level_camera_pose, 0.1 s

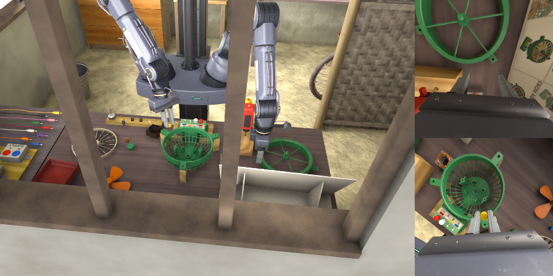R -139 922 1077, 17 97 -20, -77 0 -64, 17. L 216 992 981, 0 100 0, -10 0 -99, 65. Base. Camera 1085, 1 68 73, 100 -1 0
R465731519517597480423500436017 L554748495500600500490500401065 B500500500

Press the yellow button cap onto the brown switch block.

R472727531519597482431500428008
